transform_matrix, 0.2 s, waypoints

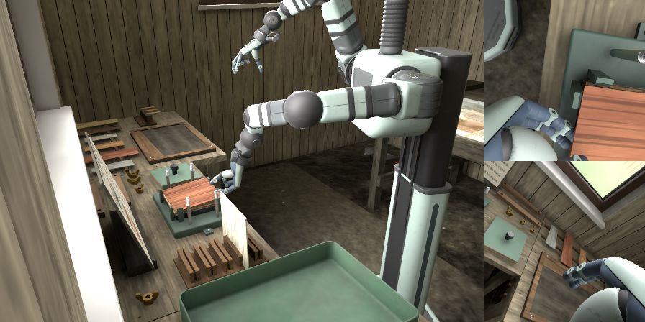R 437 -354 361, 0 0 -100, 100 0 0, 81, tips 13 -11 103, 20 89 104, 5 90 105, -9 34 56. L 585 30 74, 90 -15 -41, 42 0 91, 15, tips 13 -26 105, 19 -52 105, 5 -56 107, -8 -34 55. Base. Camera 569 1078 611, -6 -92 -40, -100 8 -3
right matrix: 0.000 1.000 -0.002 0.437 1.000 0.000 0.001 -0.354 0.001 -0.002 -1.000 0.361; gripper: 0.081; thumb: 0.013 -0.011 0.103; index: 0.020 0.089 0.104; middle: 0.005 0.090 0.105; ring: -0.009 0.034 0.056
left matrix: 0.136 0.419 0.898 0.585 0.988 0.005 -0.152 0.030 -0.068 0.908 -0.413 0.074; gripper: 0.015; thumb: 0.013 -0.026 0.105; index: 0.019 -0.052 0.105; middle: 0.005 -0.056 0.107; ring: -0.008 -0.034 0.055
base: 0.000 0.000 0.000

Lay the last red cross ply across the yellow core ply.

right matrix: 0.000 1.000 -0.001 0.437 1.000 0.000 0.000 -0.354 0.000 -0.001 -1.000 0.361; thumb: 0.013 -0.010 0.103
left matrix: 0.135 0.411 0.902 0.570 0.988 0.006 -0.151 0.026 -0.068 0.912 -0.406 0.079; gripper: 0.022; thumb: 0.013 -0.022 0.104; index: 0.020 -0.056 0.105; middle: 0.005 -0.057 0.105
base: 0.000 0.000 -0.001
